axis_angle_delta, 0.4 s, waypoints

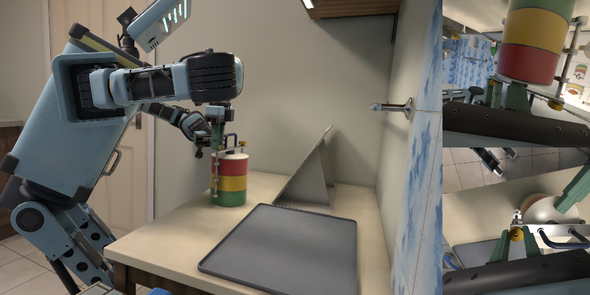R 391 -179 205, -1 0 -100, 57 82 -1, 25. L 421 -86 177, 22 -95 -23, 97 23 0, 0. Base. Camera 192 -1082 346, 23 96 -16, 97 -22 4

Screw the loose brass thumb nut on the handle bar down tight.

right position: 0.1 0.0 -0.1; rotation: -0.01 0.00 -1.00 46.9; gripper: 4.0
left position: 0.1 0.0 -0.9; rotation: 0.86 0.47 0.21 1.5
base: 0.0 0.0 0.0
